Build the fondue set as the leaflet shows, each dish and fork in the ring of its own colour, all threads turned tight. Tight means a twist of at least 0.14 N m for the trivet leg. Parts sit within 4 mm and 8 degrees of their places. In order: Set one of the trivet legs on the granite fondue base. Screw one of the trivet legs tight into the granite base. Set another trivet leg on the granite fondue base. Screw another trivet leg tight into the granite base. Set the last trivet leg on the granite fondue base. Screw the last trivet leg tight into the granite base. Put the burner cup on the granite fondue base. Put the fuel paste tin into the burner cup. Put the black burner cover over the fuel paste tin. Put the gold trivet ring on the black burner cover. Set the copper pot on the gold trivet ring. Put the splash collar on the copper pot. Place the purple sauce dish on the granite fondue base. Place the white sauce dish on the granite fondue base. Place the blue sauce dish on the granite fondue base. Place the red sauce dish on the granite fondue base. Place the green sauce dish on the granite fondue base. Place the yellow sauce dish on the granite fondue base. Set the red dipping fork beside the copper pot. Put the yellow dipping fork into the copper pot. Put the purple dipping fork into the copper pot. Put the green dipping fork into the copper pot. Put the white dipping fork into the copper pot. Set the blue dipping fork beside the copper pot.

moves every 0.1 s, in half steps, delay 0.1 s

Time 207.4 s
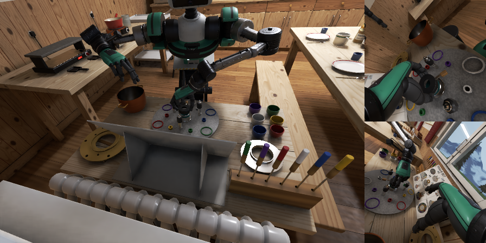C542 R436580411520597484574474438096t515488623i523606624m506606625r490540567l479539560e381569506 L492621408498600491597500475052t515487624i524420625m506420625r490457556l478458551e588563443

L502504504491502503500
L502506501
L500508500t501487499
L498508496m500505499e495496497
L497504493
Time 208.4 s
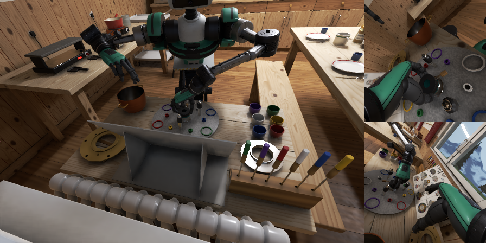C542 R436580411520597483574474438096t515488623i523606624m506606625r490540567l479539560e381570506 L491624407500600499597500474052t515487624i524420625m506421625r490457556l478458551e584565442

L501512503
hold
L502502501
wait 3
Lt501493500i500504500m500502500
Lt500501500i500501500m500501500
Li500499500m500499500
Lt500501500i500498500m500498500
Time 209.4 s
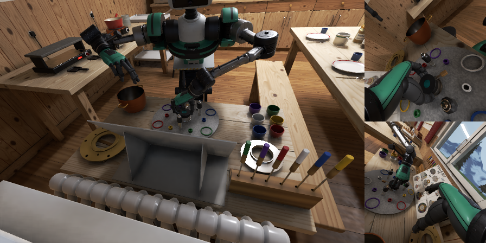C542 R436580411520597484574474438096t515488623i523606624m506606625r490540567l479539560e381570506 L492626408500600500597500474055t515489624i524419625m506419625r490457556l478458551e584566442

Lt500501500i500497500m500497500
Lt500502500i500497500m500497500
Lt500507500i500493500m500492500r500500503l500501503
Lt500506500r500501504
Lr500502507l501502506
Ll501501503
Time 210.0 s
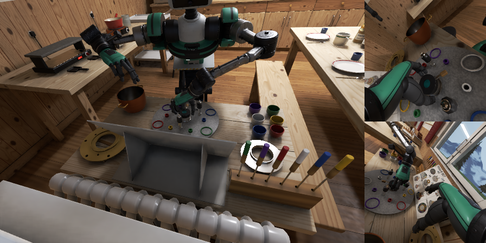C542 R436580411520597484574474438096t515488623i523606624m506606625r490540567l479539560e381570506 L492626408500600500597500474069t515495625i524411626m506411625r490459561l478460555e584566442

R497506498502504501500t500505501i500491501m500494500 L500490500r500499503l500500503
R490518490504512505500t500511501i500486501m500489500 L500474500r500500502l500500502
R484532481509522511500t500511501i500487500m500488500 L513458492r500500502
R476542474516534516500t500513500i501489500m500488500 L535450478r500501502
R474550470522546517500t500512500i501488500m500488500 L560448459l501500501e525478510
